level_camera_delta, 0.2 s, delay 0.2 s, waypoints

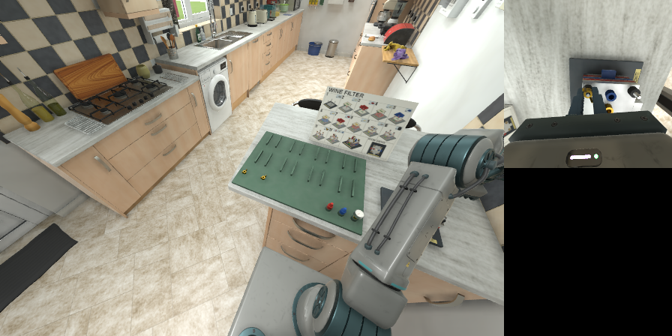R 717 559 333, 0 100 0, -30 0 -95, 15. Base. Camera 670, 0 76 65, 100 0 0

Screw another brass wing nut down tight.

R500499500500565500492 B500500500
